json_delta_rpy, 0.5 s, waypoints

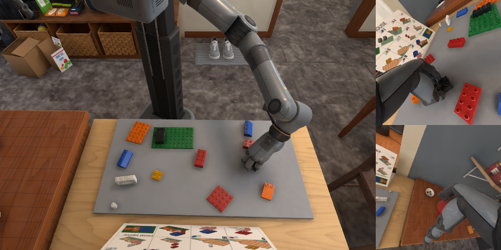R 526 43 476, 0 0 -100, 100 0 0, 96, tips 17 -13 122, 29 106 123, 6 107 125, -18 107 121. L 364 670 39, 0 0 -100, -91 41 0, 25, tips 16 -26 123, 25 -68 125, 6 -68 124, -13 -40 62. Base. Camera 768 633 743, -51 -27 -81, -45 89 -2

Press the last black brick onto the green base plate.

{"right": {"position": {"x": -0.1, "y": -0.2, "z": 0.1}, "thumb": {"thumb_x": 0.0, "thumb_y": 0.1, "thumb_z": 0.0}}, "left": {"position": {"x": -0.1, "y": 0.3, "z": 14.3}, "grip": 0.11, "thumb": {"thumb_x": 5.5, "thumb_y": -32.6, "thumb_z": -12.8}, "index": {"index_x": -1.0, "index_y": 17.5, "index_z": -5.0}, "middle": {"middle_x": 0.0, "middle_y": 17.9, "middle_z": -7.0}, "ring": {"ring_x": 0.0, "ring_y": -1.0, "ring_z": -4.6}}}
